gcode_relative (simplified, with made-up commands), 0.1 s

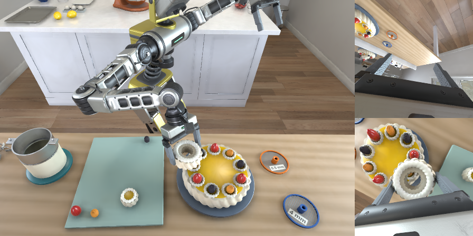R 417 -457 130, 35 -13 -93, -34 -94 0, 101. L 480 105 385, 56 -26 -79, 42 91 0, 110. Camera 599 -830 692, -36 62 -70, 86 51 1

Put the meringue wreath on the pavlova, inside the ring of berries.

T1 G91 G1 X16.5 Y5.5 Z2.2 A-0.1 B0.0 C2.7 S100.6
T2 G91 G1 X0.0 Y0.1 Z0.0
